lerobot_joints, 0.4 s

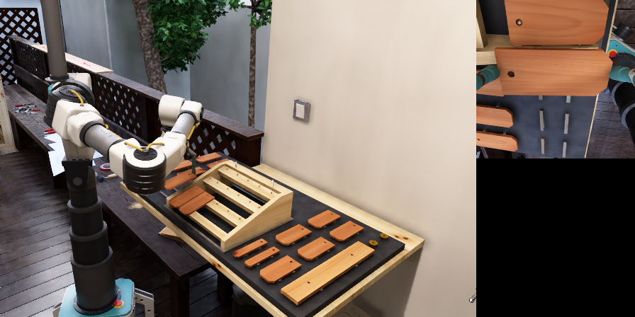R joints 71 56 -71 129 -91 83 70, 337 -77 137, -1 30 -95, -100 -2 0, 148, tips 0 -78 200, 65 38 200, -75 43 199. Torso joints 412. Base. Camera 294 -1411 764, 20 90 -39, 98 -20 3
{"j1.pos": 71.5, "j2.pos": 55.8, "j3.pos": -70.9, "j4.pos": 129.3, "j5.pos": -90.6, "j6.pos": 82.6, "j7.pos": 70.3, "grip.pos": 84, "thumb_x.pos": 0.0, "thumb_y.pos": -78.4, "thumb_z.pos": 199.6, "index_x.pos": 65.5, "index_y.pos": 37.7, "index_z.pos": 199.7, "middle_x.pos": -74.9, "middle_y.pos": 43.4, "middle_z.pos": 199.4, "t1.pos": 411.7, "forward.pos": 0.0, "left.pos": 0.0, "turn_left.pos": 0.0}

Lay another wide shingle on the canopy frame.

{"j1.pos": 66.9, "j2.pos": 72.2, "j3.pos": -67.3, "j4.pos": 122.1, "j5.pos": -85.7, "j6.pos": 77.7, "j7.pos": 46.0, "grip.pos": 76, "thumb_x.pos": 0.0, "thumb_y.pos": -71.2, "thumb_z.pos": 200.8, "index_x.pos": 57.6, "index_y.pos": 27.8, "index_z.pos": 200.8, "middle_x.pos": -75.0, "middle_y.pos": 43.6, "middle_z.pos": 199.6, "t1.pos": 411.7, "forward.pos": 0.0, "left.pos": -0.1, "turn_left.pos": 0.0}
